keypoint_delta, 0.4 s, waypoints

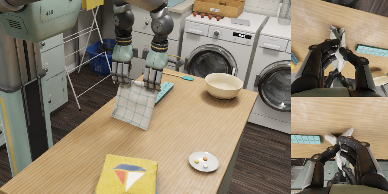R 65 550 1041, -4 100 1, -35 0 -94, 0, tips 0 -7 143, 23 6 145, 0 11 147, -23 6 145. L -48 550 1081, 4 100 -2, 35 0 94, 2, tips 0 7 143, 23 -8 145, 0 -13 146, -23 -8 145. Base. Camera 708, 3 50 87, 100 -6 0

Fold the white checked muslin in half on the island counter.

R511484507501501501501501501t500505498i500500500m500494498r500500500 L511485507499501497502501506t500497498i500500500m500506498r500501499 B500500500
